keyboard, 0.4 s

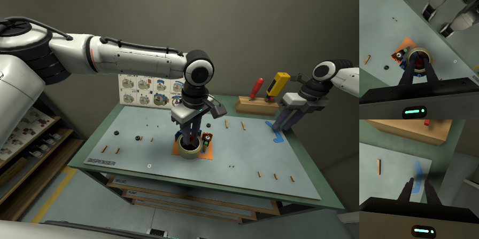R 464 414 362, 1 100 -1, 100 -1 -7, 38. L 40 366 265, 0 100 0, -76 1 -66, 31. Base. Head 8 45. Camera 466, 0 71 70, 100 0 0

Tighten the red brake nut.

L> q44
